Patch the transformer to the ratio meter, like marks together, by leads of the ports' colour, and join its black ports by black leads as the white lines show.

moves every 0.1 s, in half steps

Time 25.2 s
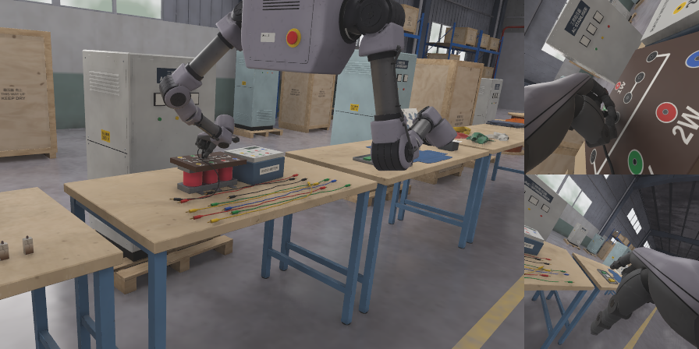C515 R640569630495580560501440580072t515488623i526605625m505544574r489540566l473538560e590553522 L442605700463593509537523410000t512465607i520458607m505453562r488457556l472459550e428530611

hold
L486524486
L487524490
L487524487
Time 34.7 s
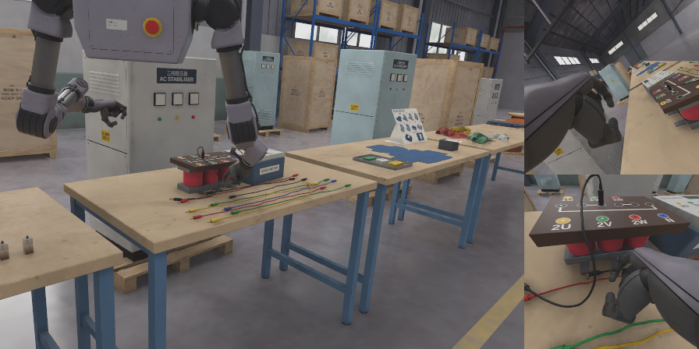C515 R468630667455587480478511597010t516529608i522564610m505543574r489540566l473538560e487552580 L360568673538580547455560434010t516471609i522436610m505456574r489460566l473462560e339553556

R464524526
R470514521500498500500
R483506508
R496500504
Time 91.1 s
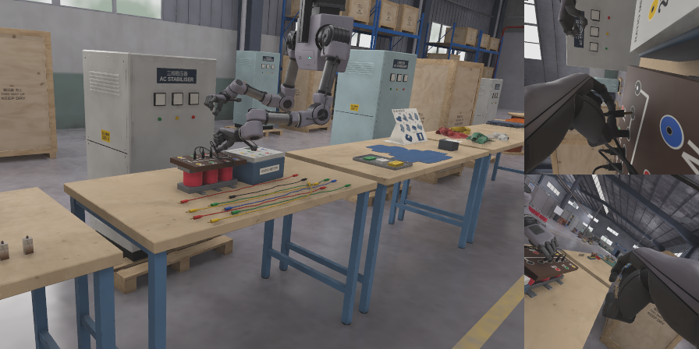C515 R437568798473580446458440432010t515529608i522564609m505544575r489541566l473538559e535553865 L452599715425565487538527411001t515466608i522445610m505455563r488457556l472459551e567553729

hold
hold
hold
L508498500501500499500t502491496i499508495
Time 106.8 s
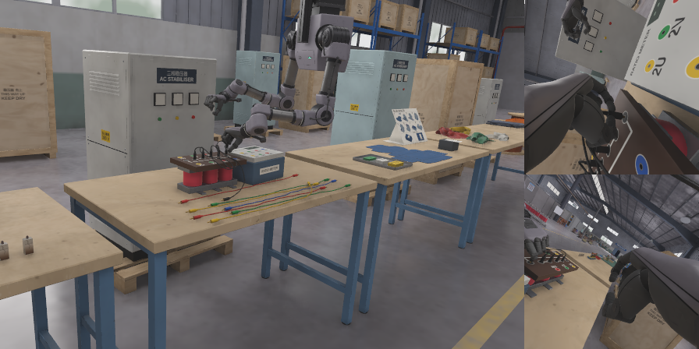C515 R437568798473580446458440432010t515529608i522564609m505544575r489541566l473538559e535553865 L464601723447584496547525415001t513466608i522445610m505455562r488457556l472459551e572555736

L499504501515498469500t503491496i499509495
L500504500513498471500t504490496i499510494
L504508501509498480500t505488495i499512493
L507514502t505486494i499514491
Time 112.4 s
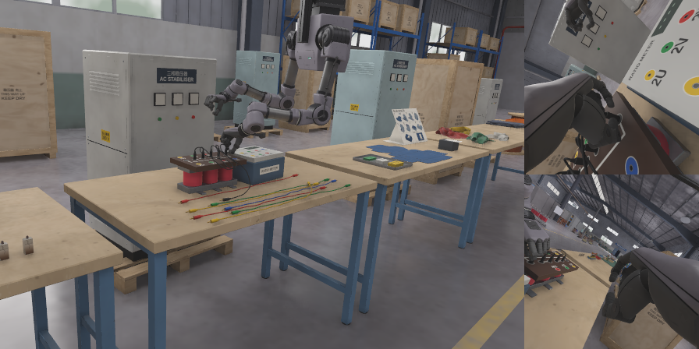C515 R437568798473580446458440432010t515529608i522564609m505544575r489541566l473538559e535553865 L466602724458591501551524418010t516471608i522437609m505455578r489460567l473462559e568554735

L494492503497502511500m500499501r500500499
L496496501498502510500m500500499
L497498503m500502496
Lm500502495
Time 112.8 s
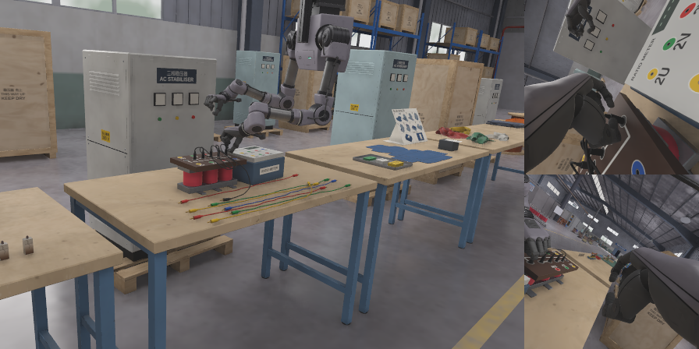C515 R437568798473580446458440432010t515529608i522564609m505544575r489541566l473538559e535553865 L465601724452588501549527417010t516471608i522437609m505455578r489460566l473462559e569554735

hold
hold
R501492504502504493500 L510480499
R500488508503508483500 L521458496
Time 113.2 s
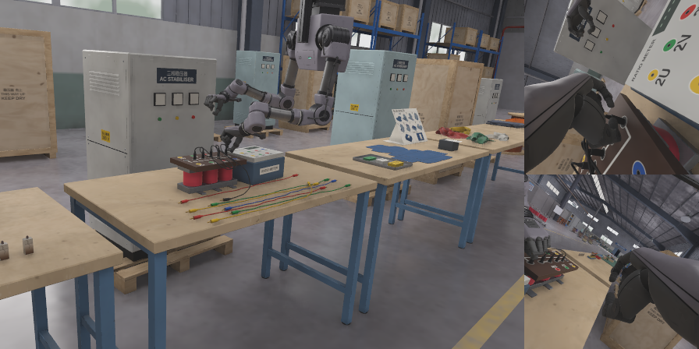C515 R437568798474580446456441432010t515529608i522564609m505544575r489541566l473538559e535553865 L465599724452588501548527417010t516471608i522437609m505456574r489460566l473462559e570555735

R500496514503514475500 L528436495
R501506518505518468500 L528420498501498501500
R500516523506524463500 L525406498506496500500
R500520525506528463500 L520402497513490499500
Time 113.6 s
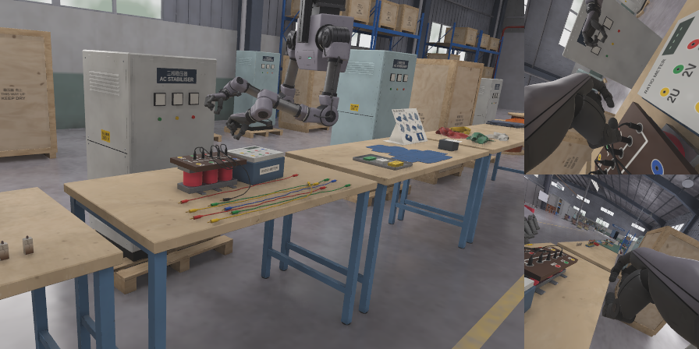C515 R438569803487587452435456438010t515529608i522564609m505544575r489541566l473538559e535553863 L471583724452588501550528418010t516471608i522437609m505456574r489460566l473462559e577555733

R500522525506532463500 L504420493524480499500
R500522528505534465500 L489448489534474501500
R498522530503536466500 L479472484540470501500
R498520530503538469500 L475488480542470501500
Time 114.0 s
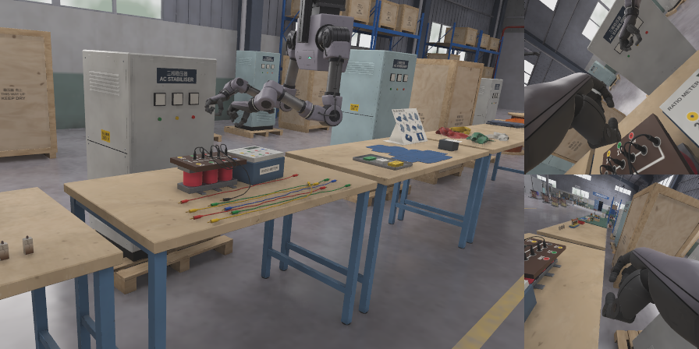C515 R438574809499590456413478456010t515529608i522564609m505544575r489541566l473538559e536554860 L470570722451587512563544436010t516471608i522437609m505456574r489460566l473462559e580554727

R500520531503540469500 L476496476541470502500
R501520530503540472500 L481498474535474502500
R500518531503542475500 L485500479528478500500
R500516531502544476500 L488502481523482500500
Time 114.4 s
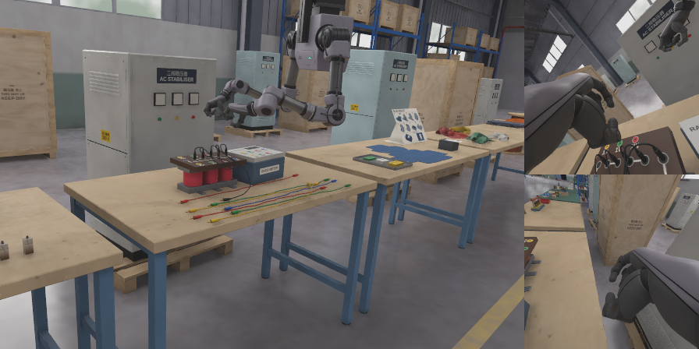C515 R438578816505590456401499485010t515529608i522564609m505544575r489541566l473538559e537554857 L465569717448581525573558464010t516471608i522437609m505456574r489460566l473462559e583553722

R501514533503544477500 L493500490
R499512534503546480500
R501510533502546482500 L500500500500500500500
R502510534502548484500
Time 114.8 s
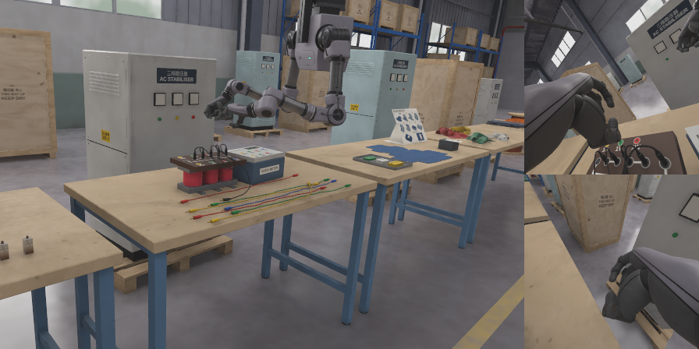C515 R438580823505589455403514519010t515529608i522564609m505544575r489541566l473538559e538555854 L464569716446580527574560470010t516471608i522437609m505456574r489460566l473462559e583553721

R502510534503548486500
R502508534503548489500
R502504534503548492500
R505504537503548492500
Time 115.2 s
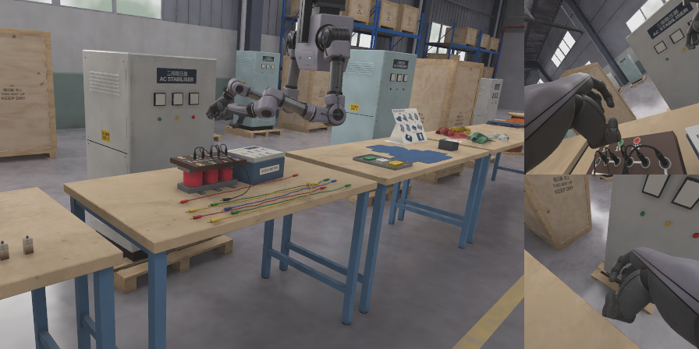C515 R439582831496590456418522552010t515529608i522564609m505544575r489541566l473538559e540555851 L464569716446580527574560470010t516471608i522437609m505456574r489460566l473462559e583553721

R507502535503550494500
R507500535503550497500
R508498534503550500500
R509496536504550501500
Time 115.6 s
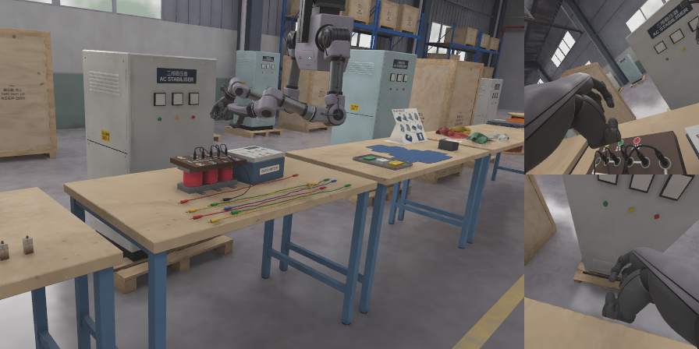C515 R440582838485591461440523576010t515529608i522564609m505544575r489541566l473538559e541555848 L464569716446580527574560470010t516471608i522437609m505456574r489460566l473462559e583553721

R509494536506548503500
R512492536506548506500
R512490536506548509500
R515490533507548510500
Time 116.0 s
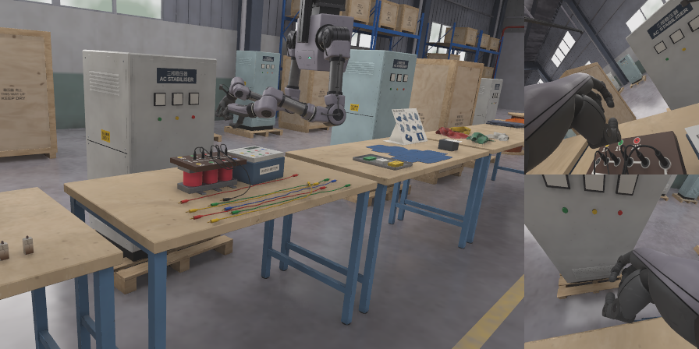C515 R441580846469591472471519594010t515529608i522564609m505544575r489541566l473538559e542555845 L464569716446580527574560470010t516471608i522437609m505456574r489460566l473462559e583553721

R515486530507546510500
R515486527505542511500
R512488524505534511500
R510490519506528509500
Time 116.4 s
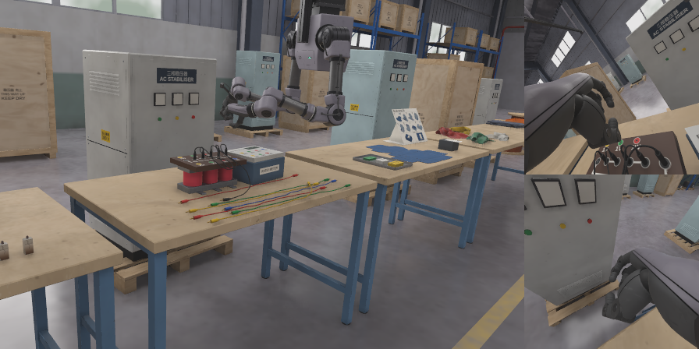C515 R444577854454588491504513599010t515529608i522564609m505544575r489541566l473538559e543555843 L464569716446580527574560470010t516471608i522437609m505456574r489460566l473462559e583553721

R506494509504516504500
R501496504
hold
R500500500
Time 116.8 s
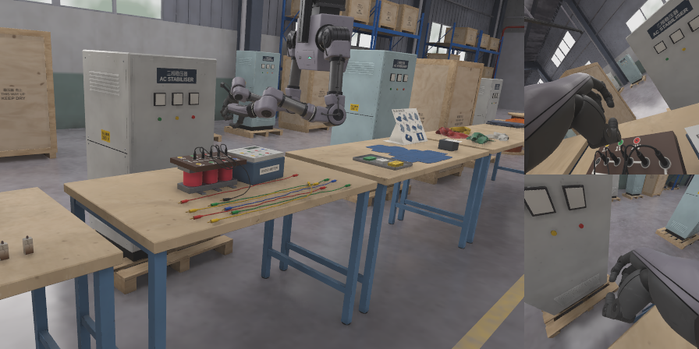C515 R445576855452587496511511599010t515529608i522564609m505544575r489541566l473538559e543555842 L464569716446580527574560470010t516471608i522437609m505456574r489460566l473462559e583553721

hold
B501504502
B503511507
B505519512
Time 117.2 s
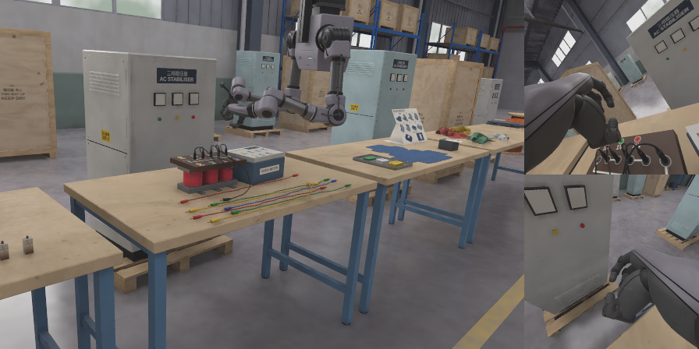C515 R445576853452587495510511599010t515529608i522564609m505544575r489541566l473538559e543555840 L465569714446580527574560471010t516471608i522437609m505456574r489460566l473462559e584553719

B507527516
B508534520
B510542525
B511548529
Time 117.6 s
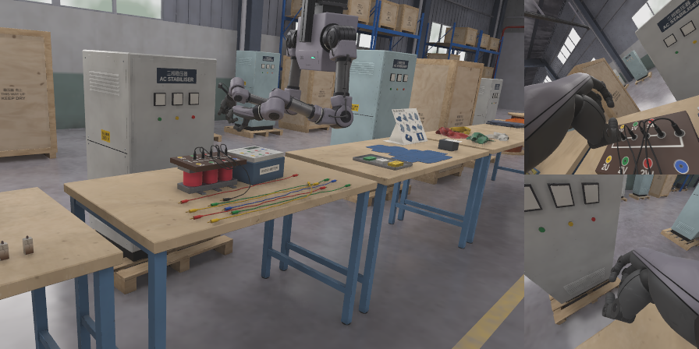C515 R443576830452587492504511599010t515529608i522564609m505544575r489541566l473538559e542555824 L472569693445580524576560475010t516471608i522437609m505456574r489460566l473462559e590553706

B512553532
B513557534
B514563537
B515566539
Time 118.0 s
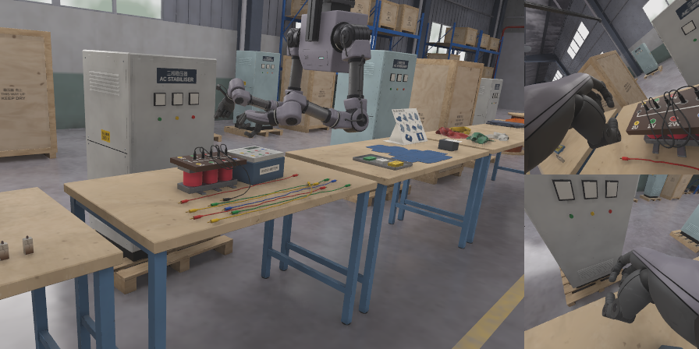C515 R443576798453587488495511599010t515529608i522564609m505544575r489541566l473538559e542555795 L483569663443580519578560482010t516471608i522437609m505456574r489460566l473462559e602553683

B515567540
B515568541
L501500499 B516570542
B516568541
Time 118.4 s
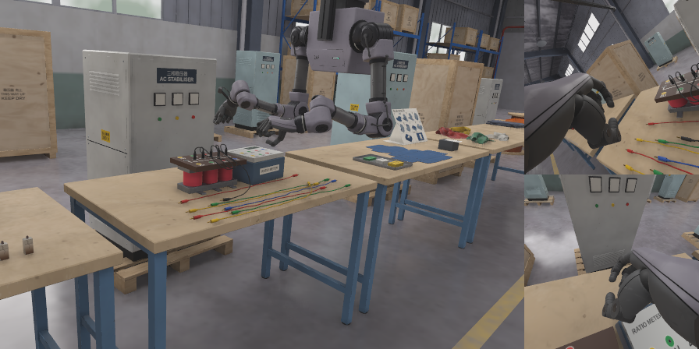C515 R448576751455587482483511598010t515529608i522564609m505544575r489541566l473538559e546555761 L505569622441580511580560492010t516471608i522437609m505456574r489460566l473462559e619553657

B515568541
B514565538
B514563537
B514560536
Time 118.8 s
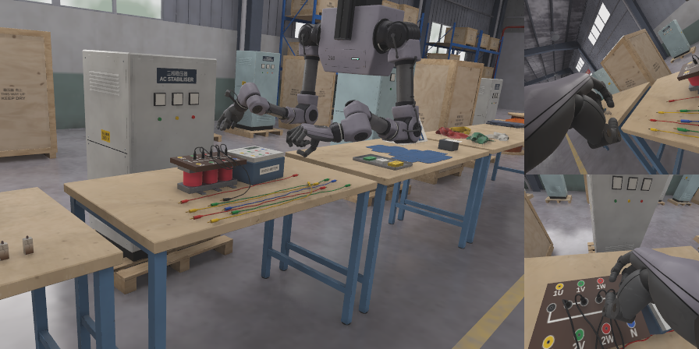C515 R459576702458587477470511595010t515529608i522564609m505544575r489541566l473538559e554555729 L533569582440580504580560503010t516471608i522437609m505456574r489460566l473462559e640553634

B512553532
B511548529
B510543526
B509535521
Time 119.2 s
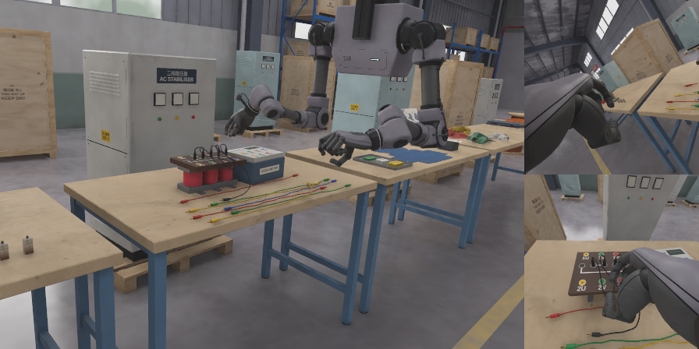C515 R471576669460587473462511592010t515529608i522564609m505544575r489541566l473538559e563555705 L555569557440580498579560510010t516471608i522437609m505456574r489460566l473462559e657553619

B507528517
B505521512
B503513508
B502506504
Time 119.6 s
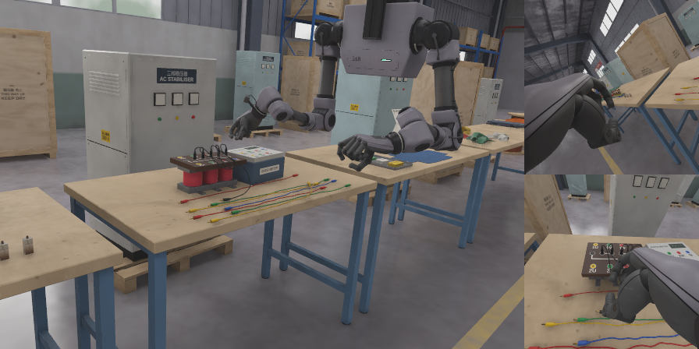C515 R477576655461587471458511590010t515529608i522564609m505544575r489541566l473538559e568555695 L566569546440580496579560513010t516471608i522437609m505456574r489460566l473462559e665553613

hold
hold
hold
hold
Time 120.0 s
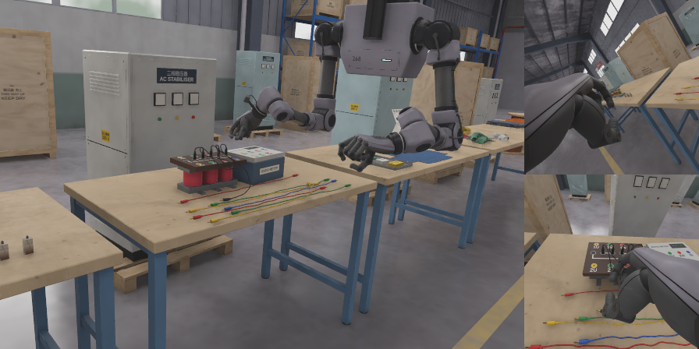C515 R477576655461587471458511590010t515529608i522564609m505544575r489541566l473538559e568555695 L566569546440580495579560513010t516471608i522437609m505456574r489460566l473462559e665553612

hold
R500480500501500501500
R500456500
R500434500503500503500
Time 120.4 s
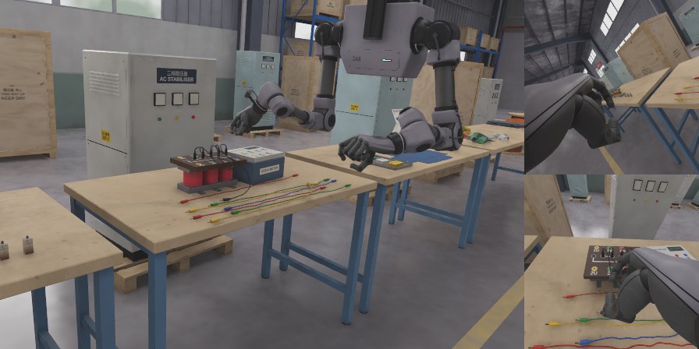C515 R477570655460587472458510590010t515529608i522564609m505544575r489541566l473538559e567555693 L566569546440580495579560513010t516471608i522437609m505456574r489460566l473462559e665553612

R500430500
R501460499503500503500
R503502497504502504500
R504554499504502504500
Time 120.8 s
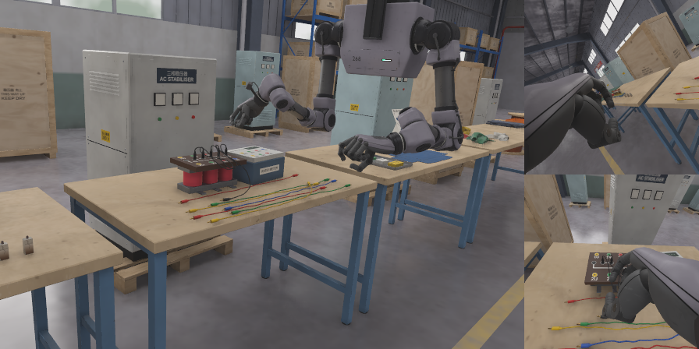C515 R477565655458587474458507591010t515529608i522564609m505544575r489541566l473538559e567555690 L566569546440580495579560513010t516471608i522437609m505456574r489460566l473462559e665553612

R501588499501502504500
R500606500
R500608500500500503500
R501606501
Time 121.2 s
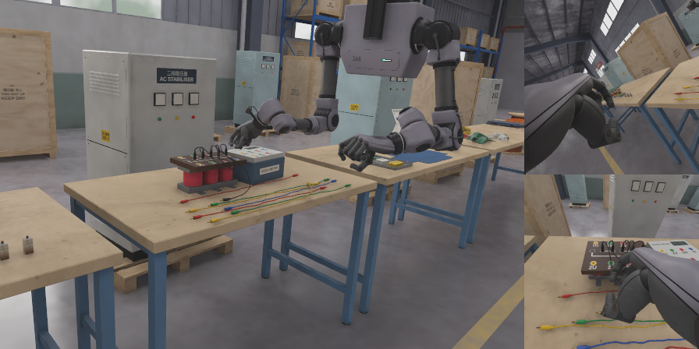C515 R477587655456586475459505591010t515529608i522564609m505544575r489541566l473538559e571555695 L566569546440580495579560513010t516471608i522437609m505456574r489460566l473462559e665553612

R503604500
R501606499499498499500
R500602500497498497500
R501602501496498496500
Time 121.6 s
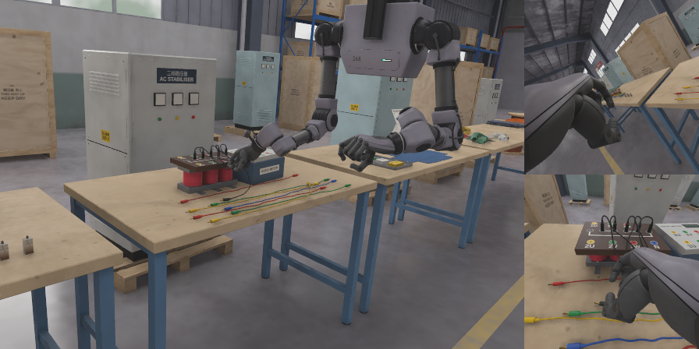C515 R478607655456586474458506591010t515529608i522564609m505544575r489541566l473538559e570555697 L566569546440580495579560513010t516471608i522437609m505456574r489460566l473462559e665553612

R501600501496498496500
R500590500496500496500
R500576500496500496500
R500560500497500494500
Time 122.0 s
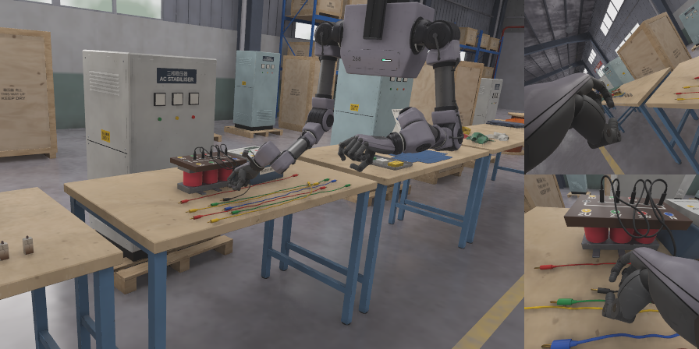C515 R478629655459587471458510590010t515529608i522564609m505544575r489541566l473538559e565555695 L566569546440580495579560513010t516471608i522437609m505456574r489460566l473462559e665553612

R500544500
R500522500
hold
R501500501499500499500
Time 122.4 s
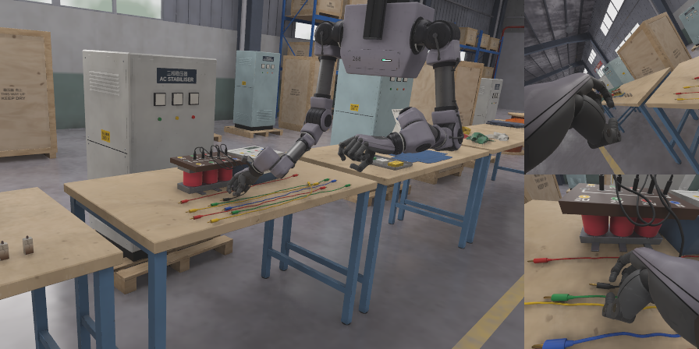C515 R478633655460587471458511590010t515529608i522564609m505544575r489541566l473538559e563555693 L566569546440580495579560513010t516471608i522437609m505456574r489460566l473462559e665553612

R500500500
hold
R497502500
R486514508
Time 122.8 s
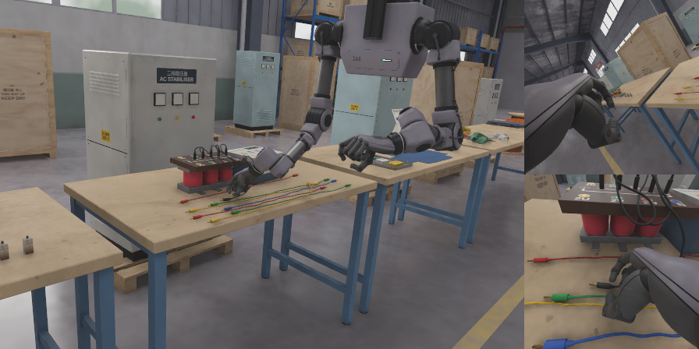C515 R477634655461587471458512590010t515529608i522564609m505544575r489541566l473538559e563555693 L566569546440580495579560513010t516471608i522437609m505456574r489460566l473462559e665553612

R474526514500502500500
R477530511
R490530504500502500500
R500520500
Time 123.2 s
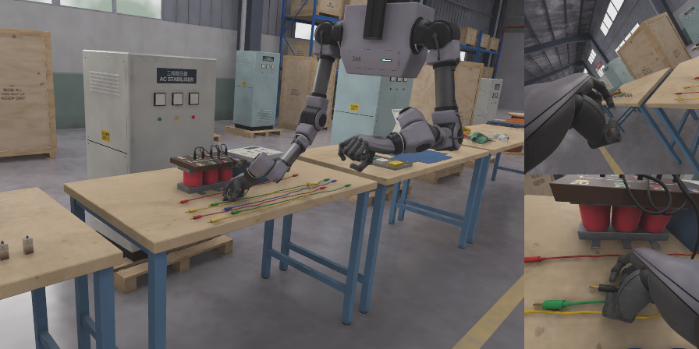C515 R474640657460587471459512591010t515529608i522564609m505544575r489541566l473538559e557554691 L566569546440580495579560513010t516471608i522437609m505456574r489460566l473462559e665553612

R500506500
Rt500500501
hold
hold
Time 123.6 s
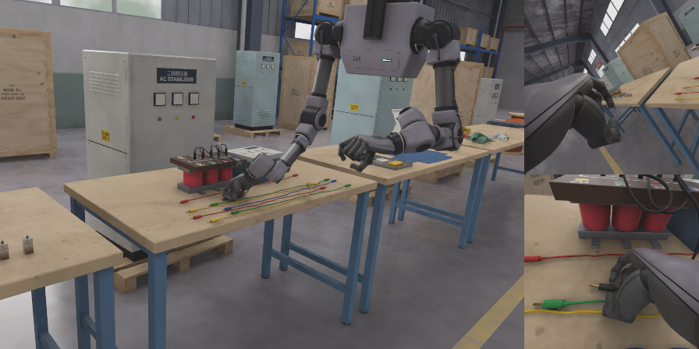C515 R474640657460587471459512591010t516529607i522564609m505544575r489541566l473538559e557554690 L566569546440580495579560513010t516471608i522437609m505456574r489460566l473462559e665553612

Rt500501502
Ri500499500
Rt500504501i500495500
hold
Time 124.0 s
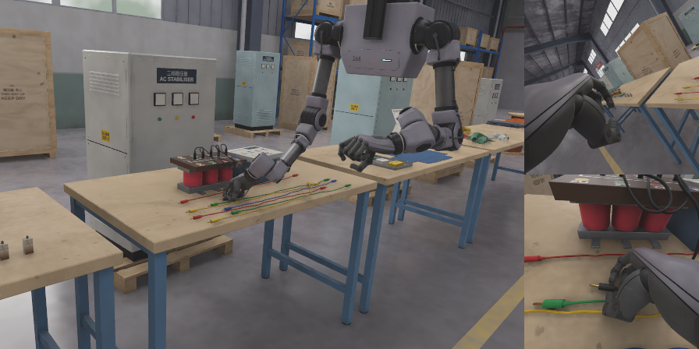C515 R474640657461587471459512591007t516531608i522561609m505544575r489541566l473538559e557554691 L566569546440580495579560513010t516471608i522437609m505456574r489460566l473462559e665553612

Rt500504500i500495500
Ri500495500
Rt500503500i500495500
Rt500503500i500498500
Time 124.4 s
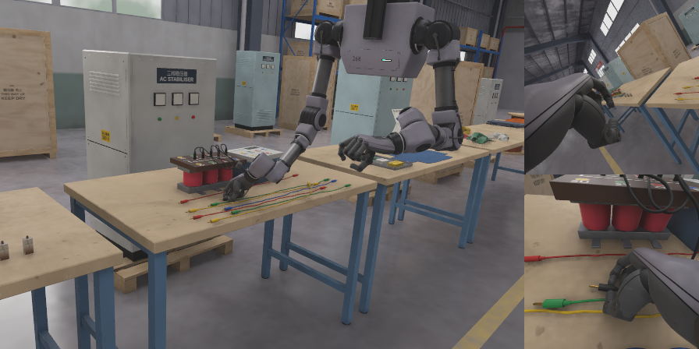C515 R474640657460587471459512591003t516532608i522556610m505544575r489541566l473538559e557554690 L566569546440580495579560513010t516471608i522437609m505456574r489460566l473462559e665553612

Rt500504498i500495497m500500499r500500499
Rt501510495i499490494m500500497r500500497l500500498
Rt502515493i499486491
R501500501m500500497r500500497l500500497
